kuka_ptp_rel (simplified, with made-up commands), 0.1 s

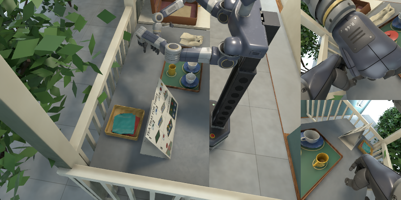R joints 26 95 -108 71 135 -57 -72, 514 -45 198, 3 -2 -100, -16 99 -3, 14, tips 15 27 125, 15 67 125, 6 44 74, -10 40 66, -22 39 59. L joints 2 89 -101 39 122 -60 -53, 614 -46 198, 1 10 -99, -15 98 10, 13, tips 15 -27 124, 15 -67 126, 6 -43 74, -10 -40 66, -21 -39 59. Torso joints 637. Base. Camera 327 1135 1270, 12 -56 -82, -98 -20 0

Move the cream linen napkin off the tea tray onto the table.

R: GRIP(13.5)
SET_base({forward 0.5, left -25.6, turn_left 0.00})
